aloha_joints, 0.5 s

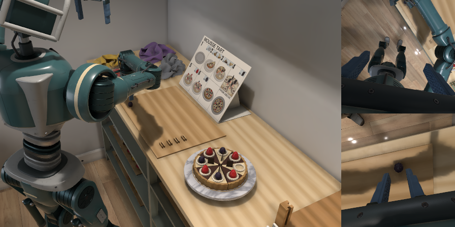R joints 74 7 -87 59 -103 83 91, 544 -24 70, -1 1 -100, 62 78 0, 32. L joints 150 6 -109 75 -30 98 -117, 352 -18 520, 0 0 -100, 0 -100 0, 110. Torso joints 489. Base. Camera -645 -783 928, 75 34 -57, 41 -91 0
[2.622, 0.098, -1.909, 1.317, -0.524, 1.706, -2.038, 1.00, 1.297, 0.124, -1.522, 1.026, -1.799, 1.446, 1.580, 0.29, 0.489, 0.000, 0.000, 0.000]

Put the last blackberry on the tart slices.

[2.622, 0.098, -1.909, 1.317, -0.524, 1.706, -2.039, 1.00, 1.244, 0.089, -1.543, 0.936, -1.822, 1.382, 1.536, 0.29, 0.489, 0.000, 0.000, 0.000]
